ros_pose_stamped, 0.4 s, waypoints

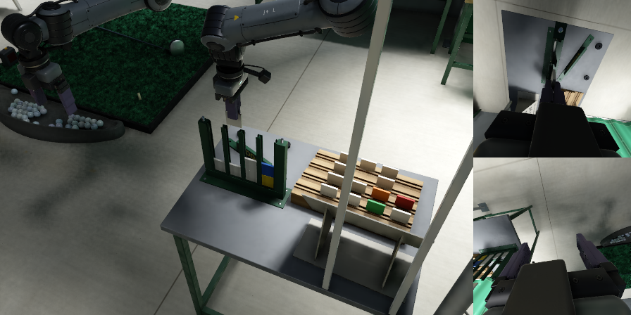R 501 -405 358, 0 0 -100, 0 -100 0, 94. L 292 9 293, 0 0 -100, -100 1 0, 5. Base. Camera 1054 428 1022, -61 -34 -72, -43 90 -6
right_pose: {position: {x: 0.5014, y: -0.4054, z: 0.3576}, orientation: {x: 1.000, y: 0.000, z: 0.000, w: 0.001}}
right_gripper: {position: 0.0940}
left_pose: {position: {x: 0.2920, y: 0.0091, z: 0.2925}, orientation: {x: -0.705, y: 0.709, z: -0.001, w: 0.002}}
left_gripper: {position: 0.0049}
base: {forward: 0.0000, left: 0.0000, turn_left: 0.000}

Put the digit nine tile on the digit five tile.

right_pose: {position: {x: 0.5013, y: -0.4048, z: 0.3572}, orientation: {x: 1.000, y: 0.000, z: 0.000, w: 0.000}}
left_pose: {position: {x: 0.2940, y: 0.0037, z: 0.2901}, orientation: {x: -0.708, y: 0.706, z: -0.001, w: 0.002}}
left_gripper: {position: 0.0000}
base: {forward: -0.0002, left: 0.0000, turn_left: 0.000}
